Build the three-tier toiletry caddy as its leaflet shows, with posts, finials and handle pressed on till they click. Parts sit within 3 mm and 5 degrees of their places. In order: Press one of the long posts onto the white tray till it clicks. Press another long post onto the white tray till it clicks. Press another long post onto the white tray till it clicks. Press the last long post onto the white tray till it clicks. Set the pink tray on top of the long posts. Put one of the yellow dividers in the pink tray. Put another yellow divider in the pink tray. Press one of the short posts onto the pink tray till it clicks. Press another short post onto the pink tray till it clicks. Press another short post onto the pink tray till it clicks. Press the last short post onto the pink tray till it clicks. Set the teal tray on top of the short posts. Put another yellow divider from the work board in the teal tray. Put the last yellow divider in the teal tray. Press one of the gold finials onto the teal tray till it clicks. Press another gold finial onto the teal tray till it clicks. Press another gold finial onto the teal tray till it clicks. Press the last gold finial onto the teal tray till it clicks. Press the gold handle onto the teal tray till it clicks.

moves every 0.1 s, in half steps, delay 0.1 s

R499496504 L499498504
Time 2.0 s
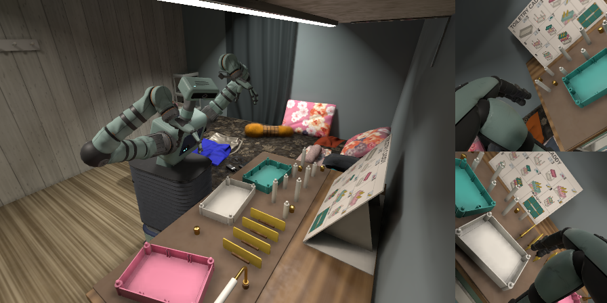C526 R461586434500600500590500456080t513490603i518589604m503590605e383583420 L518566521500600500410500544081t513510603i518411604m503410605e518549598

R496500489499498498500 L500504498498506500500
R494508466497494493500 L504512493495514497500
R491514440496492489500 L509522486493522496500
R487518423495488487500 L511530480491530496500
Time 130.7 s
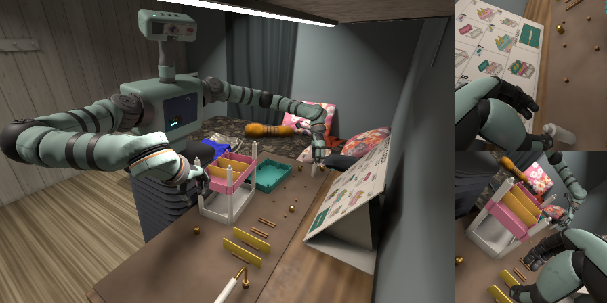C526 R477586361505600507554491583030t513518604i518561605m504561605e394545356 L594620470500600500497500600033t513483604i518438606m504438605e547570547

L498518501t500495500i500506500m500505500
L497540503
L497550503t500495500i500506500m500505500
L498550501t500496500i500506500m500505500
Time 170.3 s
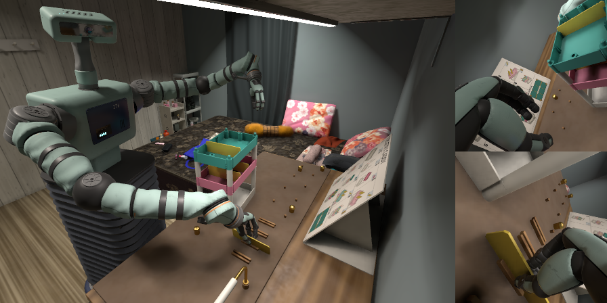C526 R513636373528594480558500581000t513531604i515541605m504542604e418578357 L527563482503600491471509595030t513482604i518439605m503439605e465549544

hold
Rt507541470i497470480
hold
hold
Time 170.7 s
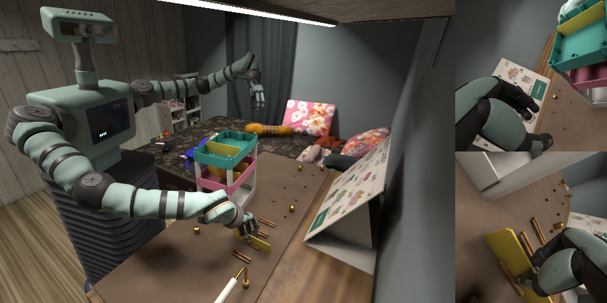C526 R513636373528594480558500581000t513533604i518542605m503543604e418578357 L527563482503600491471509595030t513482604i518439605m503439605e465549544

R494476499e505484497
R494452499e503474486
R493430496500498500500e499464479
R493414494502496500500
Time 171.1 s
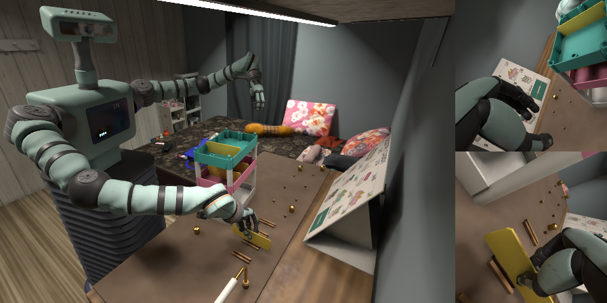C526 R513630373528594480558500581000t513534604i518542605m503543604e418574355 L527563482503600491471509595030t513482604i518439605m503439605e465549544

R490404491502496499500
R488398489502496499500
R484396488502496500500
R480396487502496500500
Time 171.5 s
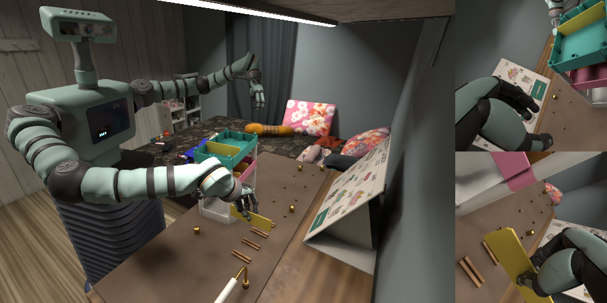C526 R511609371529594482556499583000t513534604i518542605m503543604e416565348 L527563481503600491471509595030t513482604i518439605m503439605e465549544

R479396491502496499500e490448479
R478396497502496499500e490446483
R474398506502496500500
R471400520502496500500
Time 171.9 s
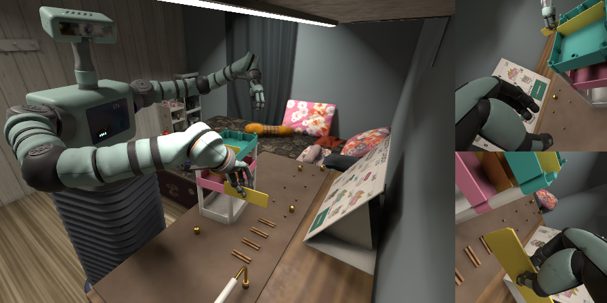C526 R507587370531594484553497585000t513534604i518542605m503543604e412553342 L527563481503600491471509595030t513482604i518439605m503439605e465549544

R471408536502496499500
R473418553502496499500
R475434572502496500500
R478450585502496500500
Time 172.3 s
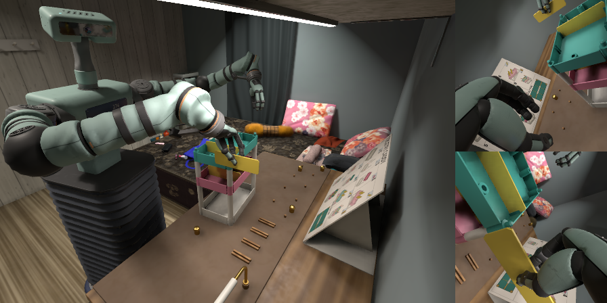C526 R501568379532594486551496586000t513534604i518542605m503543604e410543341 L527563481503600491471509595030t513482604i518439605m503439605e465549544

R485464593502496499500
R490476598502496499500e526478531
R491486601502496499500
R495492601502496499500
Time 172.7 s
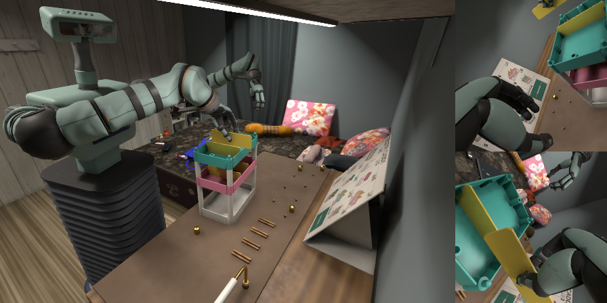C526 R499562400533594488548495587000t513534604i518542605m503543604e414537345 L527563482503600491471509595030t513482604i518439605m503439605e465549544

R499500600502496499500
R500508598504496499500
R502518591502496499500
R503526577502496499500
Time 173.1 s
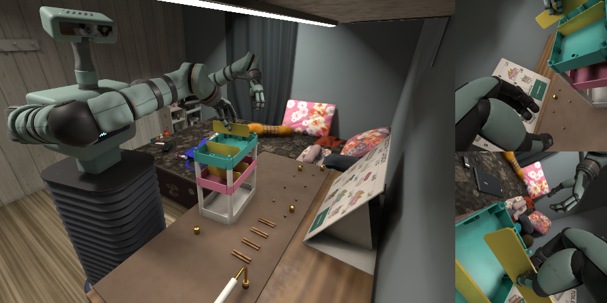C526 R499564425533594490546493589000t513534604i518542605m503543604e423536358 L527563482503600491471509595030t513482604i518439605m503439605e465549543

R501530548
R500530518
R497516503
hold
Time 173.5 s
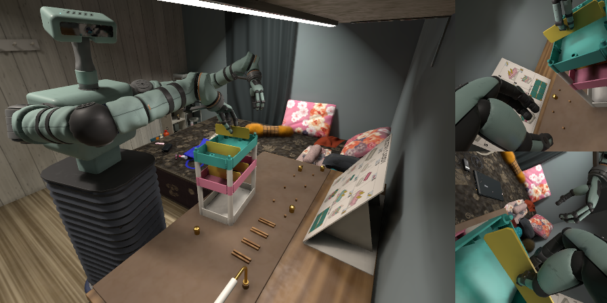C526 R500570432534594491545492589000t513534604i518542605m503543604e426538362 L527563482503600491471509595030t513482604i518439605m503439605e465549543

R496498499
hold
hold
R499502498497504503500
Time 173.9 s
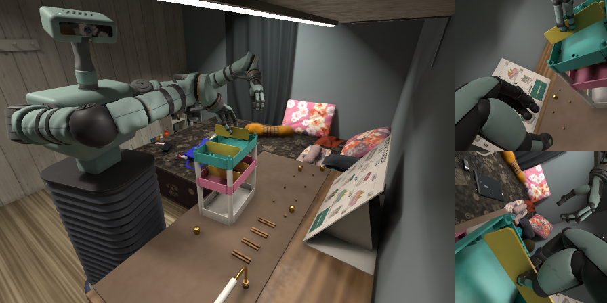C526 R500570432534594492545492589000t513534604i518542605m503543604e426539362 L527563482503600491471509595030t513482604i518439605m503439605e465549544

R499506498495506505500
R498510500
R496514499
R496516499i496469479m502489494
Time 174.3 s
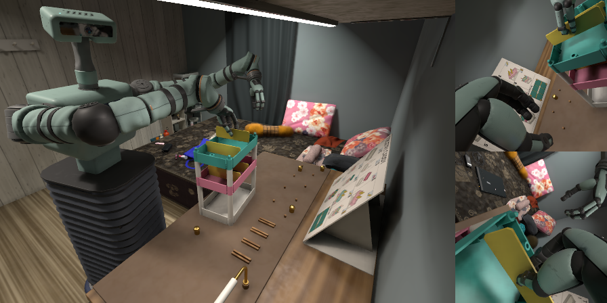C526 R500573432531594488547495588000t513534604i518542605m503543604e427539363 L527563482503600491471509595030t513482604i518439605m503439605e465549544

R496514499
hold
R496500499
hold
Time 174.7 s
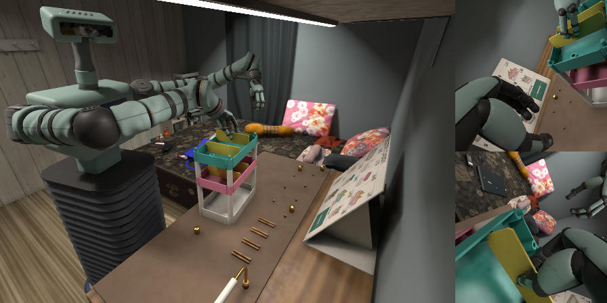C526 R500575432531594488547495588000t512533604i518542605m501543604e427540363 L527563482503600491471509595030t513482604i518439605m503439605e465549544

hold
R499504498
R499514498500502500500
R496516499
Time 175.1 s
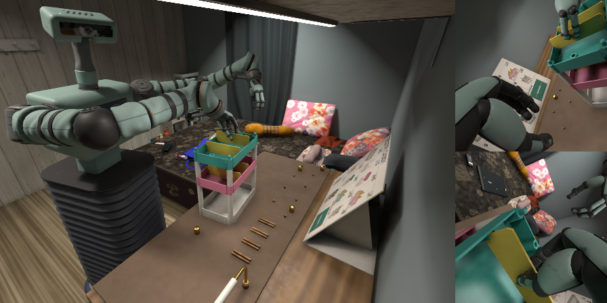C526 R500577432531594488547495588000t512533604i518542605m501543604e427541363 L527563482503600491471509595030t513482604i518439605m503439605e465549544

R496514499498500500500e503502505
R497508497
hold
hold
